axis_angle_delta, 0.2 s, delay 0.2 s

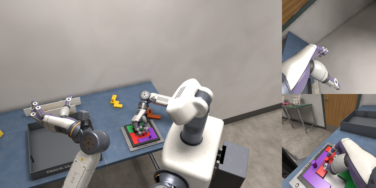R 355 -330 52, -52 40 -75, 51 85 10, 12, tips 15 28 125, 15 65 126, 7 45 69, -10 40 61, -21 40 55. L 514 145 634, 67 -74 7, -74 -67 1, 96, tips 15 12 123, 21 -106 124, 4 -106 125, -13 -107 122, -28 -104 102. Camera 7 624 1220, 28 -71 -65, -92 -39 3

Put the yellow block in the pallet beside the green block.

right position: 0.4 -0.3 2.8; rotation: -0.02 0.16 -0.99 3.2; gripper: 1.0; thumb: 0.0 0.1 -0.1; index: 0.0 0.0 -0.1; middle: 0.0 -0.1 0.4; ring: 0.0 -0.1 0.4; little: 0.0 -0.1 0.4
left position: 0.0 0.0 0.0; rotation: 0.02 -0.11 0.99 0.1
